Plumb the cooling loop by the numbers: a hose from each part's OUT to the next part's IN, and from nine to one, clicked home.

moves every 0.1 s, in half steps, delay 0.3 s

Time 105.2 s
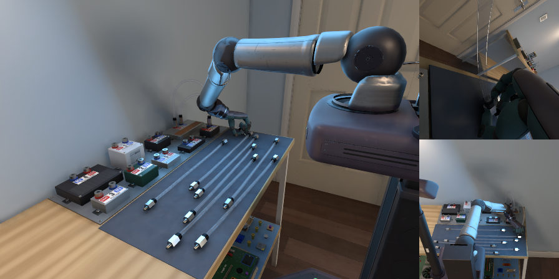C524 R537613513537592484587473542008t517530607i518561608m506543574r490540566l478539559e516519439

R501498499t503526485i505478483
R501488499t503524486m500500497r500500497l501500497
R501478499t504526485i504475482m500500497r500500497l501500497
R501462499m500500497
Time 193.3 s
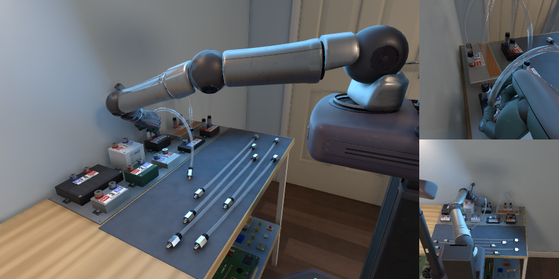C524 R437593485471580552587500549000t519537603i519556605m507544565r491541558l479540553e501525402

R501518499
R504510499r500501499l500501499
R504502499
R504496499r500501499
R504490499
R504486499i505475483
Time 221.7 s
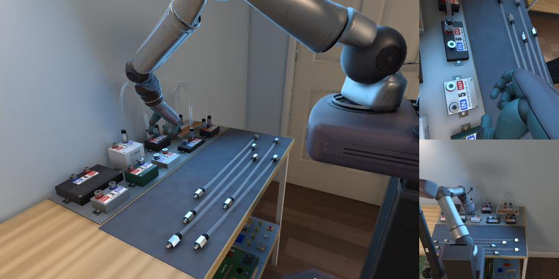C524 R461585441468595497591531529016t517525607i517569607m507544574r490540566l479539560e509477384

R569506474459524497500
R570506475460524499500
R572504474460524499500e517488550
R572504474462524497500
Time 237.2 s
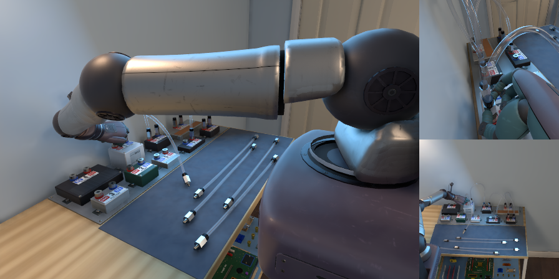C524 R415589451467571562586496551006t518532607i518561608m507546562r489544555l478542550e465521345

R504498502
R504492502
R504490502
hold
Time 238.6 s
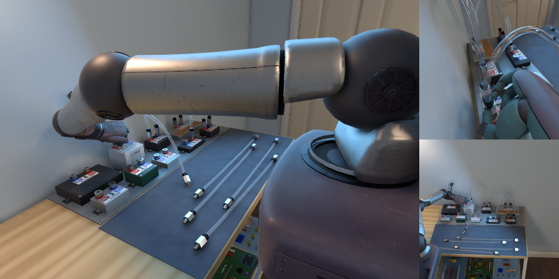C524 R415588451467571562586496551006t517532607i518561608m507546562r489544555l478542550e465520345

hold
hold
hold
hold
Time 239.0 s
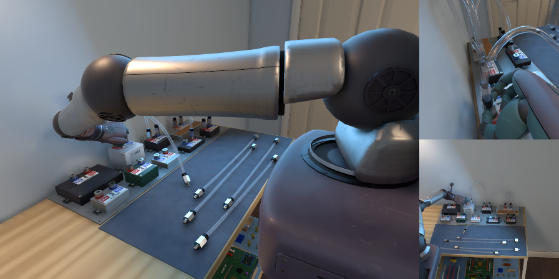C524 R414589451467571562586496551006t518532607i518561608m507546562r489544555l478542550e466521345

R504496502
R504492502
R504490502
hold
hold
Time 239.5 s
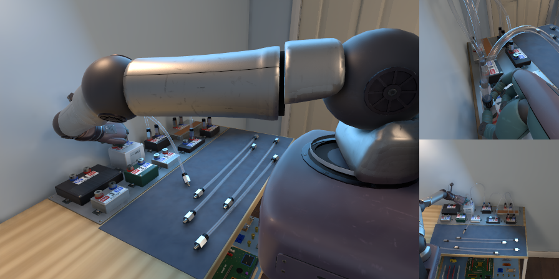C524 R414589451467571562586496551006t518532607i518561608m507546562r489544555l478542550e466521345

hold
hold
hold
R504498502
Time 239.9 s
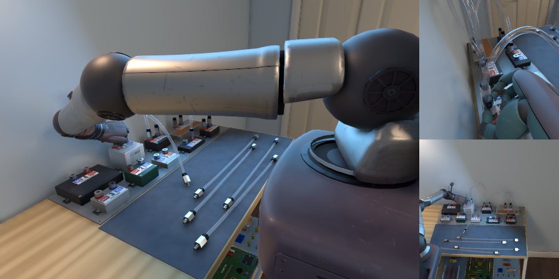C524 R415588451467571562586496551006t518532607i518561608m507546562r489544555l478542550e466521345

hold
R507504502
R506510500
R504512499
hold
R503508500
hold
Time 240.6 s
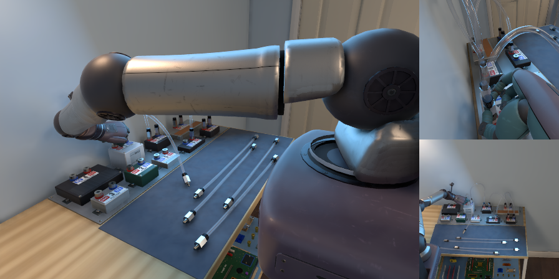C524 R415589452467571562586496551006t518532607i518561608m507546562r489544555l478542550e466521345

hold
R503500500
R503494500
R503492500
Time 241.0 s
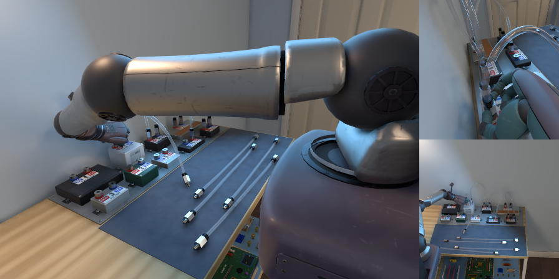C524 R415589452467571562586496551006t518532607i518561608m507546562r489544555l478542550e466521345

hold
hold
hold
hold
R502498496
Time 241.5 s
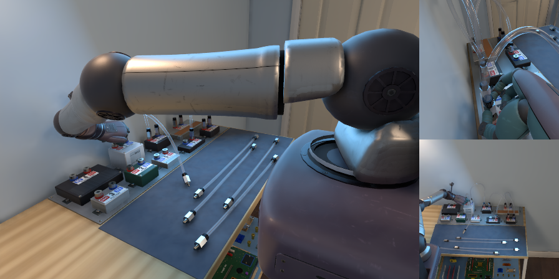C524 R415588452467571562586496551006t518532607i518561608m507546562r489544555l478542550e465520345

R502500493
R502506493
R503512494
hold
hold
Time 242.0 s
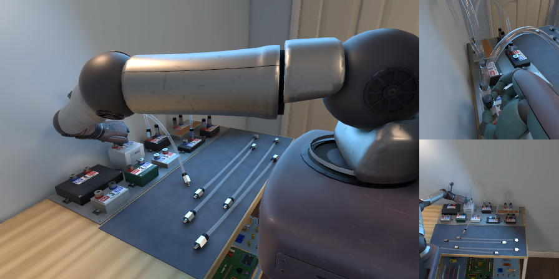C524 R415588451467571562586496551006t518532607i518561608m507546562r489544555l478542550e465520344

hold
hold
R503498500
R503492500
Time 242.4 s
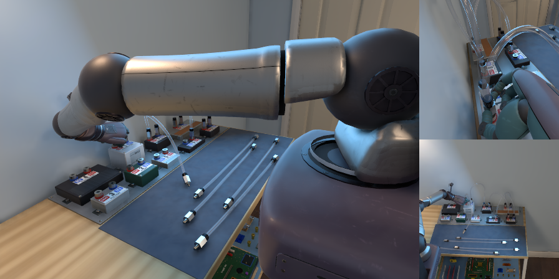C524 R415589451467571562586496551006t518532607i518561608m507546562r489544555l478542550e465521344

R503490500
hold
hold
hold
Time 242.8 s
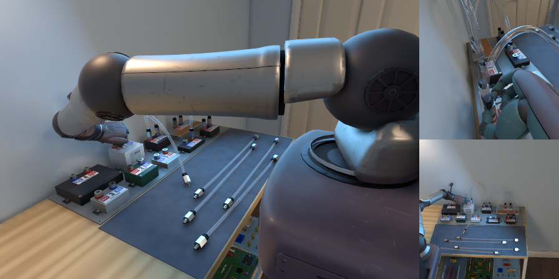C524 R415588451467571562586496551006t518532607i518561608m507546562r489544555l478542550e465520344

hold
R503498503
R501500504
R501506504
R501512501
hold
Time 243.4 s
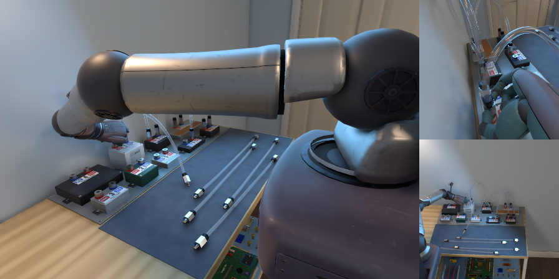C524 R415588451467571562586496551006t518532607i518561608m507546562r489544555l478542550e465520344

hold
hold
R503508500
R501514501
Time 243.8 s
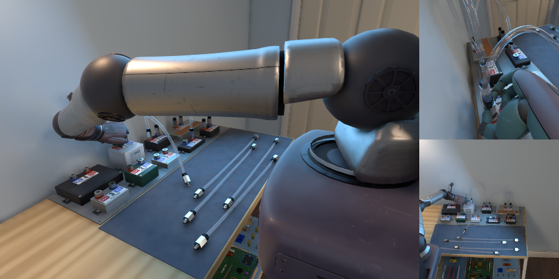C524 R414589451467571562586496551006t518532607i518561608m507546562r489544555l478542550e466521345

R503518503
R504520502
R504518502
hold
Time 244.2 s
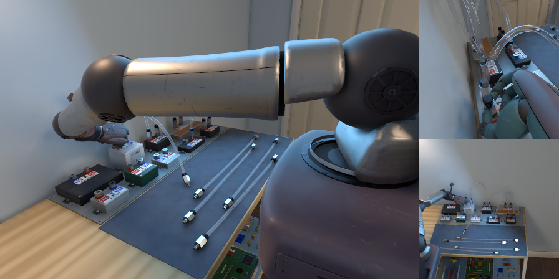C524 R414589451467571562586496551006t518532607i518561608m507546562r489544555l478542550e466522345

hold
hold
R504506502t500513493i503486492
R504500502t500500501i500499500
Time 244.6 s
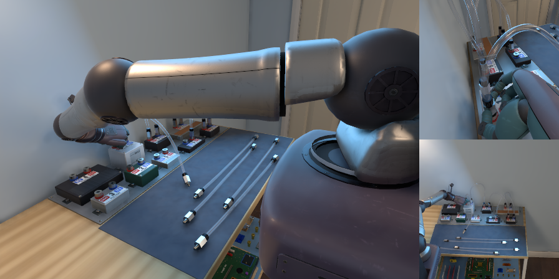C524 R414590451467571562586496551006t518532607i518561607m507546562r489544555l478542550e466523346

R506498503t500498500i498502500
R507492504t500495502i495505500
R504480504493500498500t500494501i498506500m500499503r500499502l500499501
R501462504483500497500t499495500i498505500m500498507r501497504l501498505
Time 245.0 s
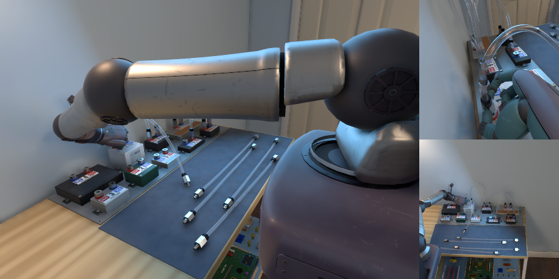C524 R414591451467571562586496551005t518532606i524560608m507546562r489544555l478542550e466523346

R501450504476500495500t499498499m500498507r500499504l500498504
R501450504475500494500t499501499i499500500m500499507r500499507l501498506
R501464501m499500505r500499505
Rm499500504r500499504l501500504
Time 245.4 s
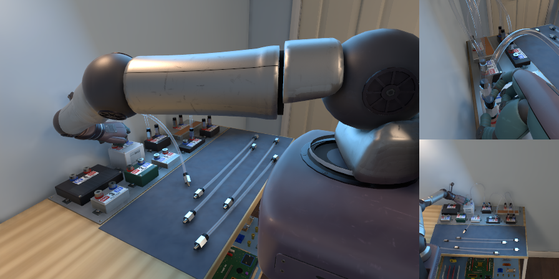C524 R415588452468574559586497551014t518526608i518567608m507544565r490542557l478541552e466520347

R503494500497500500500r500500502l501500502
Rr500500502
hold
Rt501505500i501495500
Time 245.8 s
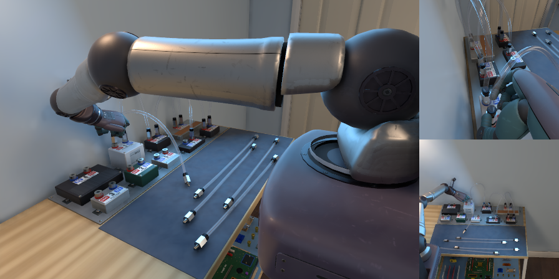C524 R414582452470581551586500551013t517527607i517567608m506543573r490541564l478539558e467513351

R506498500
R510498499i501495500
Ri500495500
R507498499501500499500i500495500
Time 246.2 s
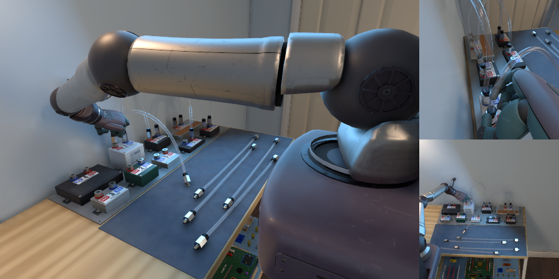C524 R415582452470581550586500551012t517528607i517566608m506543573r490540566l479539559e467513351

Rt499502500i500495500
Rt500503500i501494500
R499502499t500504500i501494500
R496504496i501494499
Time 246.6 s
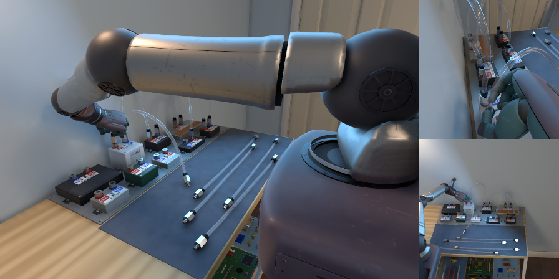C524 R415582452470581550586500551004t518532607i518560608m506543573r490540566l479539559e467512350

R494510497t500505497i501494496
R497516497t501516491i503484489m500500498r500500498l500501498
R500522500t503524484i505477482m501500497r500500497l500500497
R501524501t503526483i506475481l501500497
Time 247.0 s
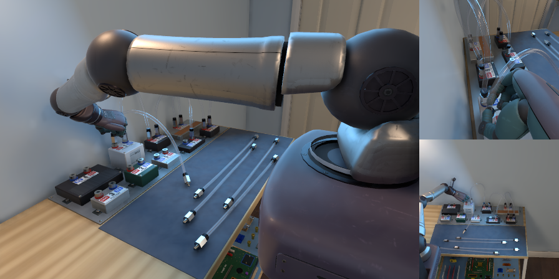C524 R415582451471581551586499551001t518533607i519556609m506543573r490540566l479539559e467513350

R501526501m500500497r500500497l501501498
R500530500i505476483m500500497r500500497l501501498
R499534499t502524486m500500497l500500498
R500538497m500500497r500500497l500500498
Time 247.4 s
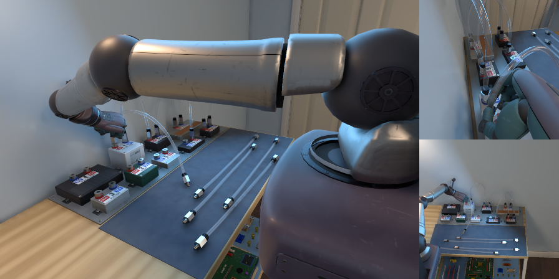C524 R414583451471581551586499551000t519536604i519556606m507543571r490540563l479539557e467515351

R500536497i505475485m500500497l500500498
Rm500500497r500501497l500501498
Rm500500497l500501498
Rm500501498r500501498
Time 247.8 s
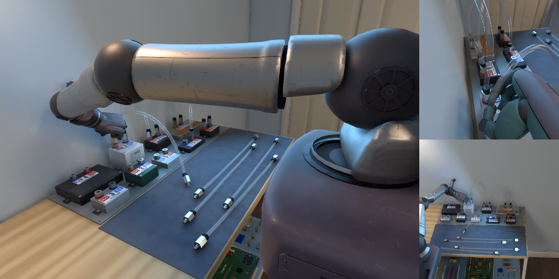C524 R414584452471580552586499551000t519537603i519556605m507543567r490540560l479540554e468517353

Rr500501499l500501499
Rm500502499l500501499
R501520499r499501499
R501512499r499501499
R503504497
R503498497
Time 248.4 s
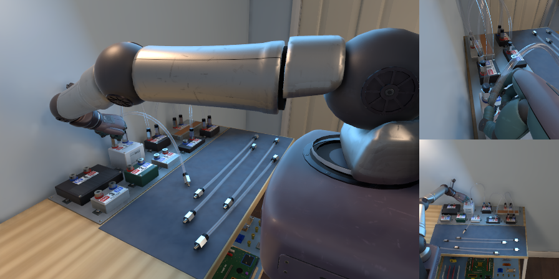C524 R414585452471581552586499551000t519537603i519557605m507544563r490542557l478542551e468518353

R504492499i505475484
R504488499
hold
Rt503524484i506475482
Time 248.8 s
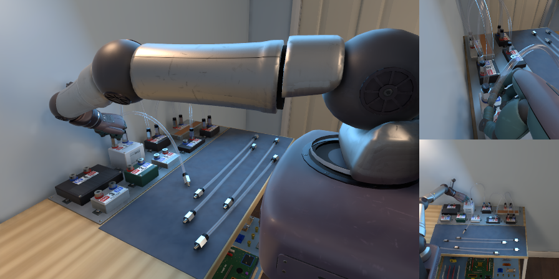C524 R414585451471581551586499551000t519537604i519557606m507545563r489543556l478542551e467516352

Rt502521486i505477484r500501499
R503494500t502517490i504480488m500500499l500500499
Rt502518489
Rt502519488i505480486
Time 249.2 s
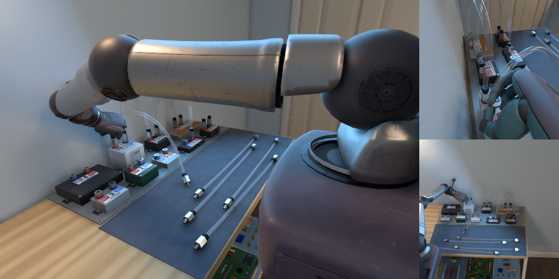C524 R414584451471581551586499551000t518536605i519556608m507545563r489543556l478542551e467514351

Rt501513492i503487491m500499503r500499502l501499501
Rt500501498i500501497m500499506r500498506l501497504
Rt499491501i499511499m500498509r500497510l501497509
Rt499489502i498513500m500499506
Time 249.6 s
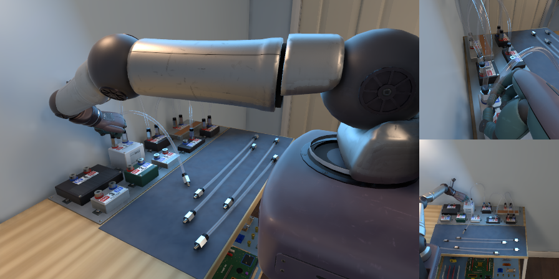C524 R414583451471581551586499551000t518535606i518556608m507545562r490543555l478542550e467514351

Rt499489502i498511500
Rt500496499i500504500m500500504r500500502
Rt500500499
R504498496i500499500
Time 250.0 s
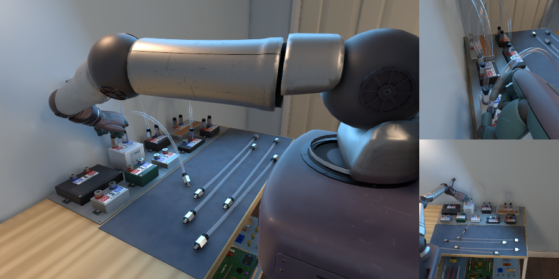C524 R414583451471581551586499551014t517527607i517567608m507543570r490540565l478539558e467514351

R510490485
R521482469497500500500
R538486456490500495500
R555500451481500488500
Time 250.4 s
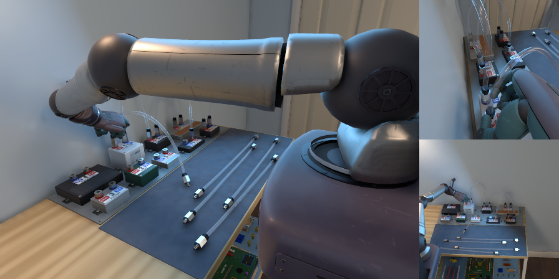C524 R415583451471581551586499551016t517525607i517569607m507543574r490540566l478539559e467514351

R562518455469498482500
R562528458462498478500
R562528464460498478500
R560524462458498476500
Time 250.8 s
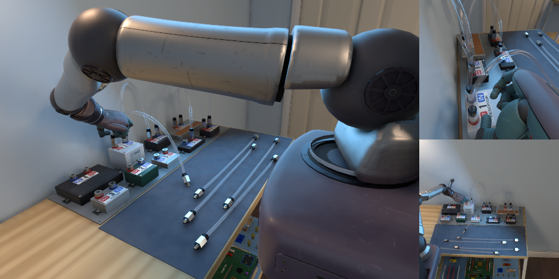C524 R421582444474585545586500551016t517525607i517569607m507543574r490540566l478539559e466506344

R562516461457500478500
R566512459457500478500
R568506458455502479500
R572506457455502479500
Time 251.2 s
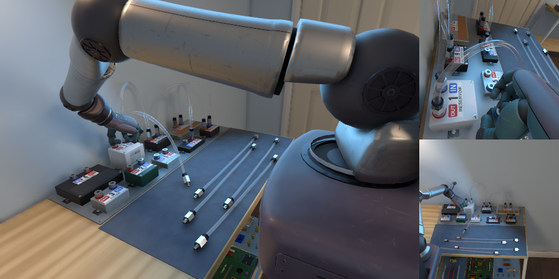C524 R431587436485596524585500552016t517525607i517569607m507543574r490540566l478539559e467499346

R575504454454504480500
R581504451455504482500
R591504445455506485500
R599504439455506487500
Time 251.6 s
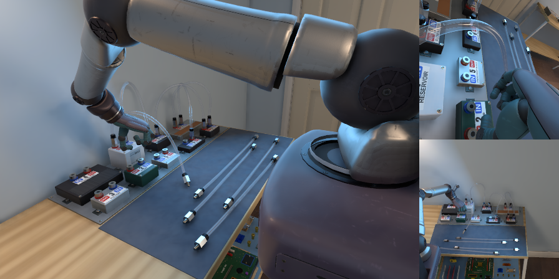C524 R443588428498600498586503551016t517525607i517569607m507543574r490540566l478539559e470494351

R601512438462506492500
R594516442470504495500
R563514459483502497500
R535508478
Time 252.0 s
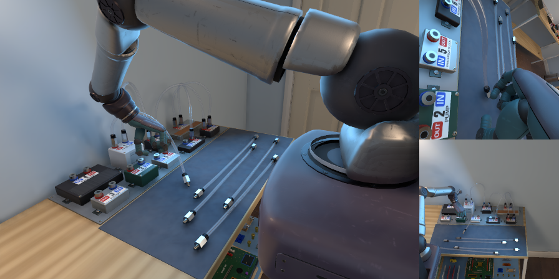C524 R459589417506596472588508547016t517525607i517569607m507543574r490540566l478539559e474488355

hold
hold
hold
R524520511509502497500
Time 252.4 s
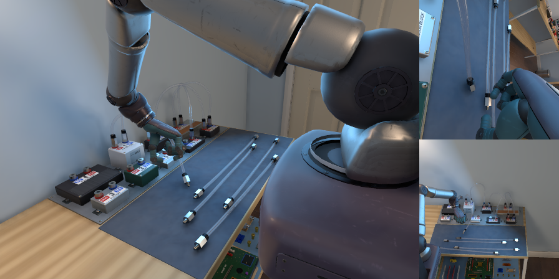C524 R469591411508592462589511545016t517525607i517569607m507543574r490540566l478539559e476483355

R546542520517504495500
R557566526523506492500
R553574524524504494500
R538572517517502495500
R527564511
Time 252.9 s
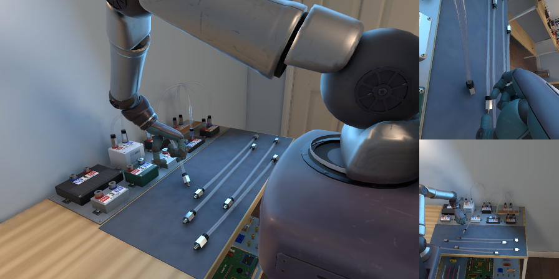C524 R472594412509594466589508544016t517525607i517569607m507543574r490540566l478539559e475485355

R514550506
R508540503
R504524502
R503512500
